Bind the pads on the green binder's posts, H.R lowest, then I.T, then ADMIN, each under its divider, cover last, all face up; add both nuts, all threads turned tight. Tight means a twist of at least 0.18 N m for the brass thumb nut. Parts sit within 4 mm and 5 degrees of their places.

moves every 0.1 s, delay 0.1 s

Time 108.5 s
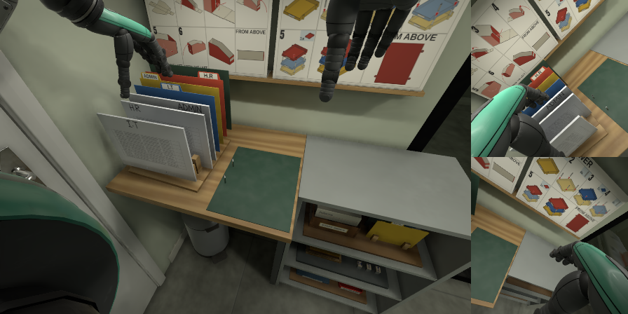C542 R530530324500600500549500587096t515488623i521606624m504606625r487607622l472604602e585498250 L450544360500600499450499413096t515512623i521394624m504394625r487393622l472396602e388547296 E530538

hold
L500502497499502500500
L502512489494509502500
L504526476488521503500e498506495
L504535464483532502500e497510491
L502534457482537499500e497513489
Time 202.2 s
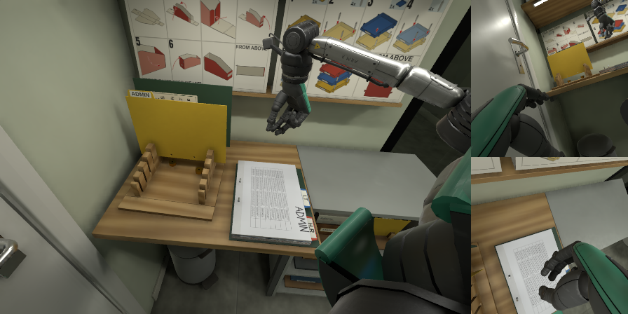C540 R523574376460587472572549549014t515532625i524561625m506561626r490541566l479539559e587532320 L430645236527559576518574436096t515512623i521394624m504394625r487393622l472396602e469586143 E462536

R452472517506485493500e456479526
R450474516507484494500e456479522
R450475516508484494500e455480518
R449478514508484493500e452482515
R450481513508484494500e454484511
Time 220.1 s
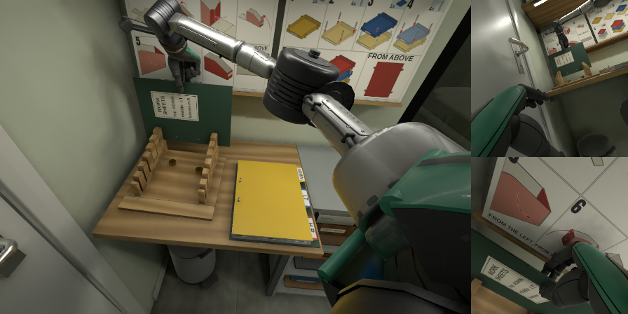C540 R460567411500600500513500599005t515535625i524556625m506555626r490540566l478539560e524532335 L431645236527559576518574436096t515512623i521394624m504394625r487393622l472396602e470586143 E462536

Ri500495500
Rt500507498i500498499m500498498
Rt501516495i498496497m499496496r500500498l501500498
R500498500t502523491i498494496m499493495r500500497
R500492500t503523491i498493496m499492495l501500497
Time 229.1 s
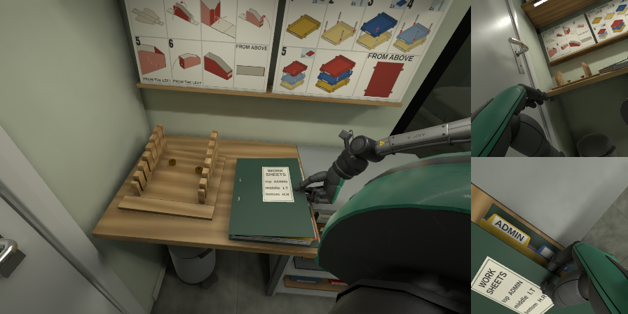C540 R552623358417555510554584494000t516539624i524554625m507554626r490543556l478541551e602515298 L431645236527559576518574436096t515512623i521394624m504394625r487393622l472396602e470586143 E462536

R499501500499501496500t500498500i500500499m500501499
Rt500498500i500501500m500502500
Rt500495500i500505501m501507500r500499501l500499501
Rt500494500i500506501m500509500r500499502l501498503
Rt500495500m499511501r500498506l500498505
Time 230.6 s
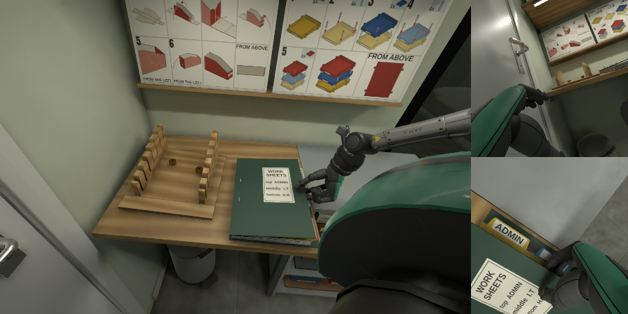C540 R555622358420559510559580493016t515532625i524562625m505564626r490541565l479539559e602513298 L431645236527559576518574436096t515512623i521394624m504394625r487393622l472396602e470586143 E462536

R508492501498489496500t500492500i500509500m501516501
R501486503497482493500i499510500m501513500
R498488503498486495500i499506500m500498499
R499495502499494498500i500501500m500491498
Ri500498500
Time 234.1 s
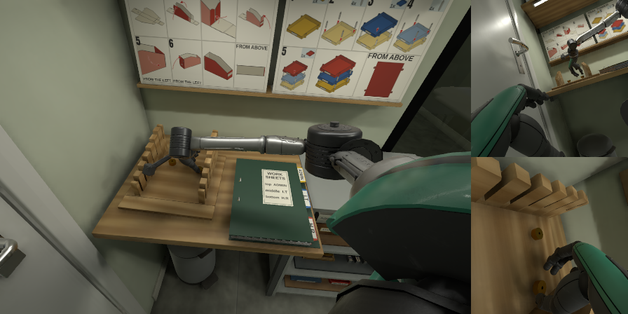C540 R468623383534591522446500584038t515520625i523574626m506574625r490540566l479539560e547562332 L431645236527559576518574436096t515512623i521394624m504394625r487393622l472396602e470586143 E462536

R501500502500504500500
R502500504500507500500
R501499503500506500500
hold
hold
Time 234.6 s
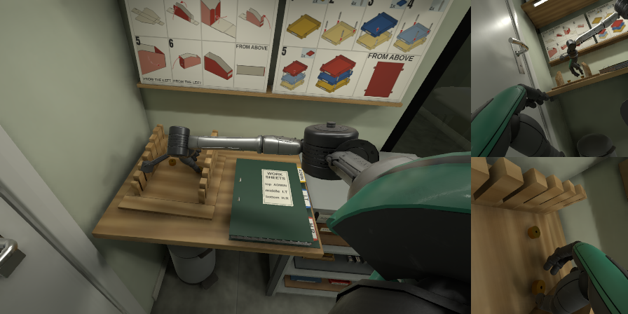C540 R469623384535591520452500588038t515520625i523574626m506574625r490540566l479539560e546562332 L431645236527559576518574436096t515512623i521394624m504394625r487393622l472396602e470586143 E462536

R501500500
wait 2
R499498500500508500500
R497496501499516500500
R496496501499520500500e475498501
R497498502500520500500e475495501
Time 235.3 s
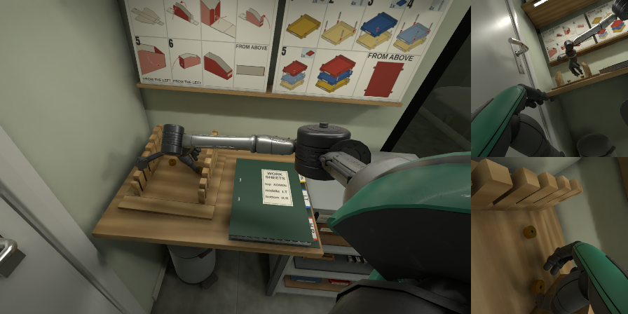C540 R468622384538592512469501595038t515520625i523574626m506574625r490540566l479539560e540562332 L431645236527559576518574436096t515512623i521394624m504394625r487393622l472396602e470586143 E462536

R499501503501519499500
R501503503500518500500e478494499
R501504501500511500500
hold
hold
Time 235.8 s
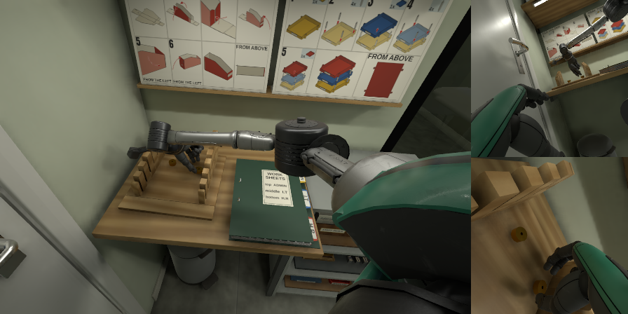C540 R468624384540591503492500600038t515520625i523574626m506574625r490540566l479539560e531560332 L431645236527559576518574436096t515512623i521394624m504394625r487393622l472396602e470586143 E462536

hold
R502500500
R502500500
hold
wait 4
R503505500
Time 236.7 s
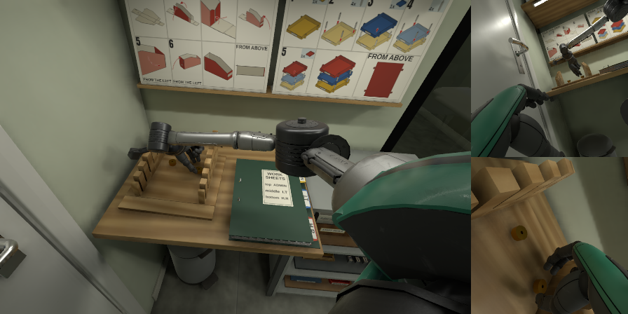C540 R469624384540591504492500600038t515520625i523574626m506574625r490540566l479539560e532560332 L431645236527559576518574436096t515512623i521394624m504394625r487393622l472396602e470586143 E462536

R506509499
R507512499
R505511500
R503507500
hold
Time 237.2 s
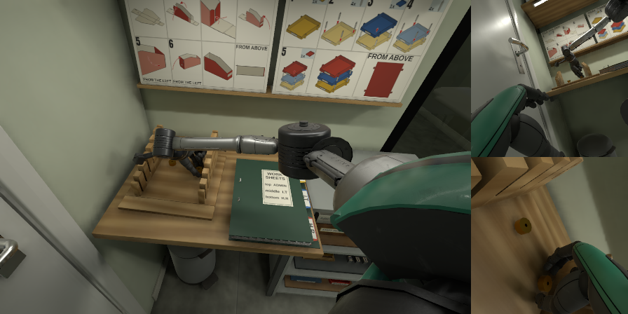C540 R471628384540592504491500600038t515520625i523573625m506574625r490540566l479539560e533562332 L430645236527559576518574436096t515512623i521394624m504394625r487393622l472396602e470586143 E462536

hold
Rt500505500i501497500m500497500
Rt500507500i500495500m500495500
Ri500495500m500495500
Rt500506500i500494500m500495500
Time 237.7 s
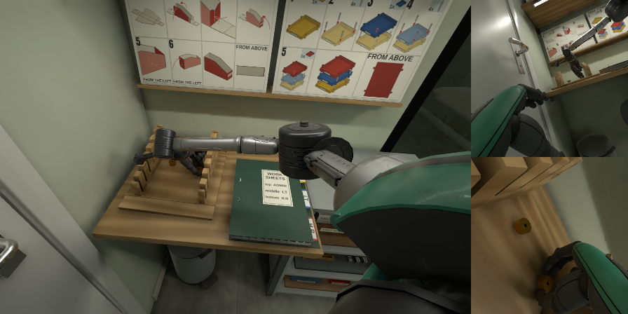C540 R471628385540592504491499600029t515526625i523572626m506569625r490540566l479539560e533562332 L430645236527559576518574436096t515512623i521394624m504394625r487393622l472396602e470586144 E462536

Rt500505500i500494500m500495500
Rt500505500i500493500m500495500
Rt500505500i500493500m500494500
Rt499500499i500492499m500499499
Ri500492499m500500499
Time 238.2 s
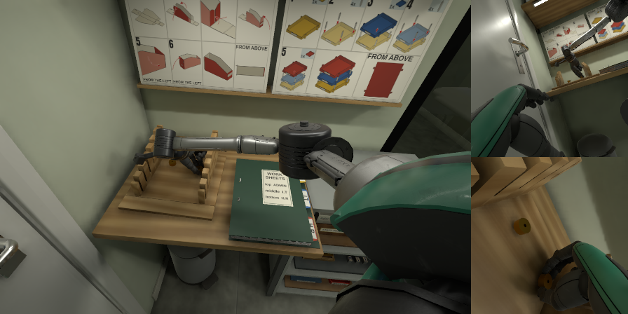C540 R471628385540592504492499600021t515529625i523565626m506565626r490540566l479539560e533562332 L430645236527559576518574436096t515512623i521394624m504394625r487393622l472396602e470586144 E462536

Rt500507499i500496499m500496499
Rt502517496i500493498m500492498r500501498l500500498
Rt503525492i499490496m499488496r500500497l501500497
Rt503526491i498487496m499487495r500500497
R500503499r500500497l501501497
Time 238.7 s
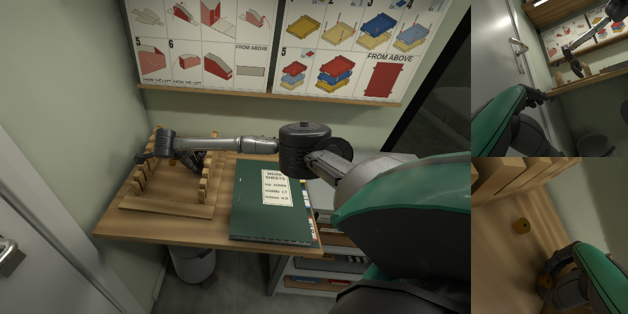C540 R471628385540592504492499600017t515532625i524564626m506563626r490540563l479539557e533562332 L430645236527559576518574436096t515512623i521394624m504394625r487393622l472396602e470586144 E462536

R500502499i498486496r500500497
R499497499r500500497l500500498
R497492499r500500497l500500498
R495487499t502521492i499488496m500490495l500500498
R494486499t502517494i499490497m500491496r500501497l500501498
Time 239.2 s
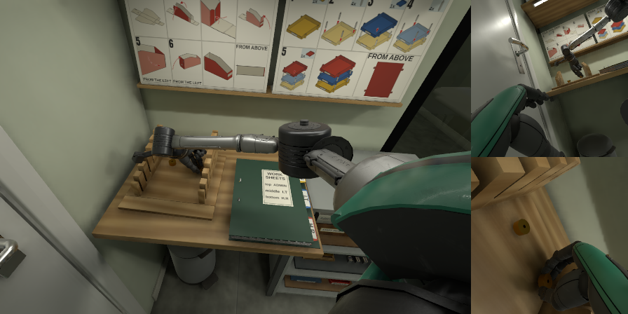C540 R471626384540591504492500600017t515532625i524564626m506563626r491540559l479540554e533561332 L430645236527559576518574436096t515512623i521394624m504394625r487393622l472396602e470586143 E462536

R496490499l500501498
R499496500t502518494i498491497
Rr499501499l500501499
hold
R499497500
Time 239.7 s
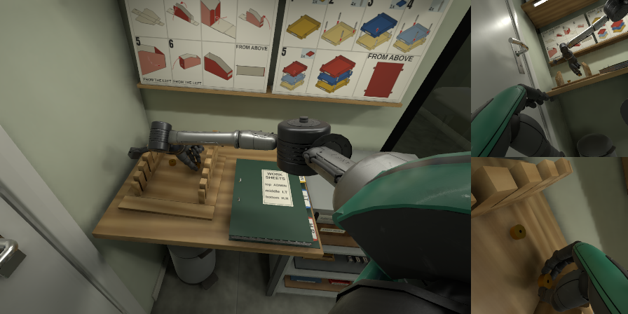C540 R469623384540591503492500600017t515531625i524564626m506563625r490542556l478541551e532560332 L430645236527559576518574436096t515512623i521394624m504394625r487393622l472396602e470586143 E462536

R494480498500495500500r500502499
R489461496500489500500
R492452494500484501500t502520494i498490497
R499455492500483500500t502518494
R509463491500482500500t502519494
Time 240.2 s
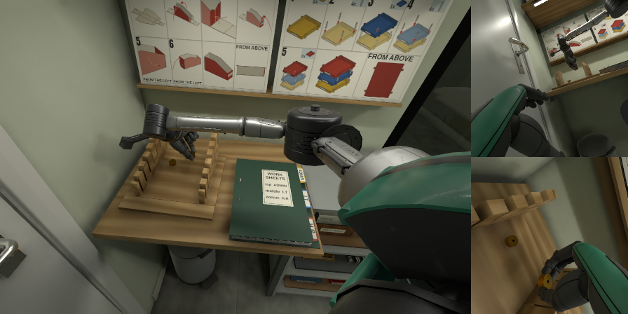C540 R466606382539592512473499596017t515531625i523564626m506563625r490543556l478541551e539553335 L431645236527559576518574436096t515512623i521394624m504394625r487393622l472396602e470586143 E462536

R517471491500482501500t503522493i499489497m500490496
R526480491500482501500t503524491i499488496m500489495
R531487490500482501500t503525491i498487496m500488495
R536495489500482500500m499488495
R539502489499482500500
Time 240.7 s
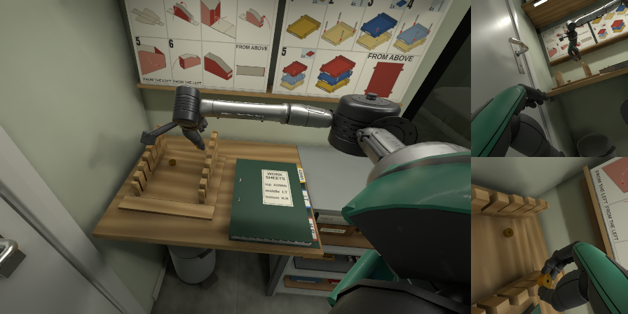C540 R477597378532592523446498584017t516531625i524564626m507563625r490543556l478541551e557548334 L430645236527559576518574436096t515512623i521394624m504394625r487393622l472396602e470586143 E462536

R541509490499482500500
R541513491499482501500
R539519491499482501500
R537522492500482501500
R533527493500483500500t501518494i499490497m500492496
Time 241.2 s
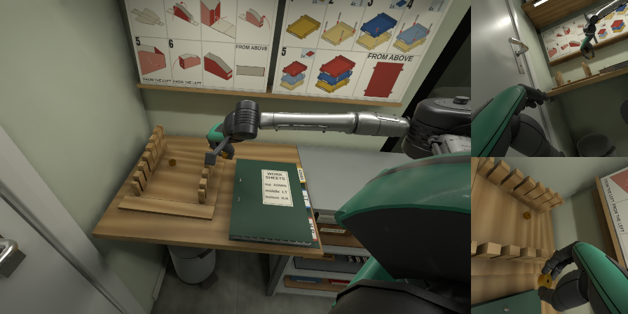C540 R499604373522592532420498560017t516531625i524564626m506562625r490543556l478541551e588542320 L430645236527559576518574436096t515512623i521394624m504394625r487393622l472396602e470586143 E462536

R528530494499485500500t502520494i499489497m500491496
R520530496499491500500t501518494i499490497
R512526498500496500500i498490497
R505516499
hold
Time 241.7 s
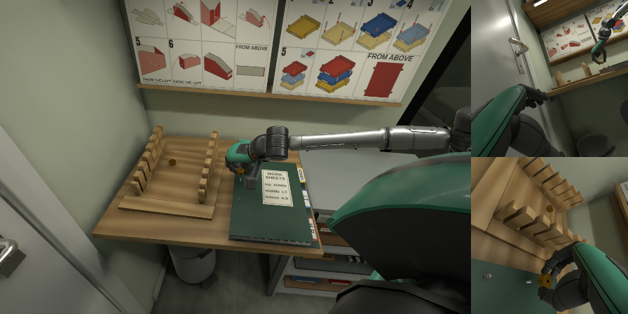C540 R508617371517592535412498547017t516531625i524564626m506563625r490543556l478541551e594540314 L430645236527559576518574436096t515512623i521394624m504394625r487393622l472396602e470586143 E462536

hold
hold
hold
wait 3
R499504500498500502500
R499509499497500503500
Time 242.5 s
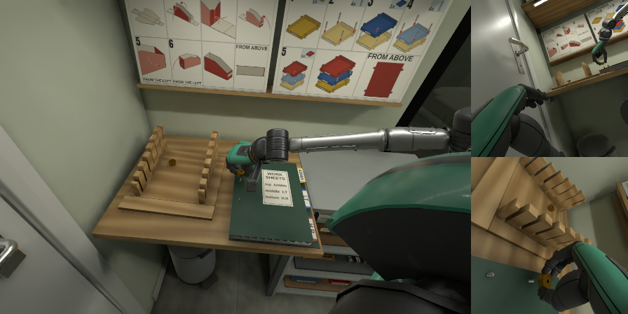C540 R508618371516593534412498547017t516531625i524564626m506563625r490543556l478541551e594541314 L430645236527559576518574436096t515512623i521394624m504394625r487393622l472396602e470586143 E462536

R500511499
R500508499
hold
R500502499t502519494
Rt503522493i498489497m500490496
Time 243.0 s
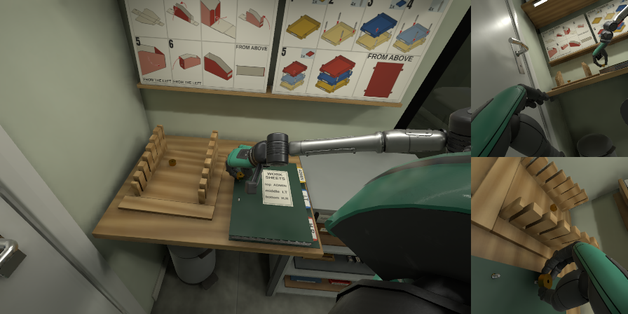C540 R507621371514594532412497548017t515531625i524564626m506563625r490543556l478541551e594541315 L430645236527559576518574436096t515512623i521394624m504394625r487393622l472396602e470586144 E462536

R500502500t503524492i498488496m500489495
Rt503525491i498487496m499488495
R500499499
R501497499499500500500t503524491
hold
